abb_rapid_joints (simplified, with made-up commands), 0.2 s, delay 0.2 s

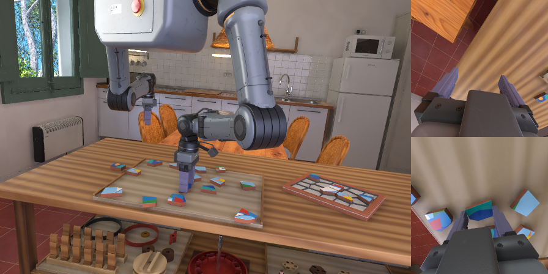R joints -13 28 -58 114 -31 -83 -23, 120 -59 32, 0 0 -100, 90 44 0, 57. L joints 5 4 35 97 3 -104 -72, 389 495 133, 0 0 -100, -57 -82 0, 94. Torso joints 595. Base. Camera -558 -682 423, 75 62 -23, 65 -76 7
T_ROB_R: MoveAbsJ [-12.5,27.7,-57.6,114.4,-31.4,-83.4,-23.4], v10, fine, tool0;
T_ROB_R: g_MoveTo 57.5;
T_ROB_L: MoveAbsJ [5.3,4.2,34.5,97.2,2.5,-104.1,-71.7], v10, fine, tool0;
T_ROB_L: g_MoveTo 94.0;
Set_torso [594.8];
Set_base [0.0,0.0,0.0];

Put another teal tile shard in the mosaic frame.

T_ROB_R: MoveAbsJ [-16.0,26.5,-53.4,117.5,-32.3,-86.3,-25.1], v100, fine, tool0;
T_ROB_R: g_MoveTo 54.6;
